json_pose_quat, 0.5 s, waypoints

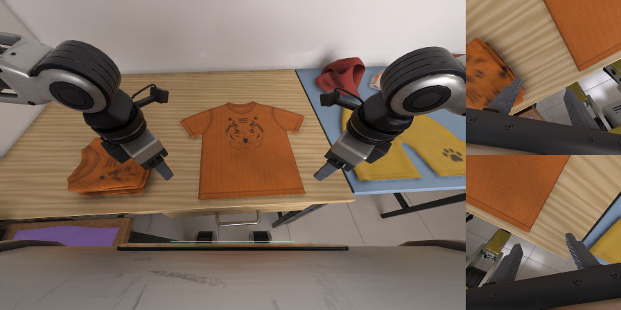R 284 -227 908, 0 0 -100, 71 -70 0, 71. L 281 175 915, 0 0 -100, -67 -74 0, 71. Base. Head 0 58. Camera 109 0 1232, 53 0 -85, 0 -100 0
{"right": {"position": [0.284, -0.227, 0.908], "rotation": [0.000, -0.923, -0.385, 0.000], "gripper": 0.071}, "left": {"position": [0.281, 0.175, 0.915], "rotation": [0.001, -0.934, 0.358, 0.001], "gripper": 0.071}, "base": [0.000, 0.000, 0.000], "head": [0.000, 1.013]}

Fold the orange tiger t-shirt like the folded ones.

{"right": {"position": [0.280, -0.206, 0.881], "rotation": [0.000, -0.839, -0.545, 0.001], "gripper": 0.060}, "left": {"position": [0.274, 0.126, 0.890], "rotation": [-0.002, -0.860, 0.510, 0.000], "gripper": 0.060}, "head": [0.000, 1.014]}
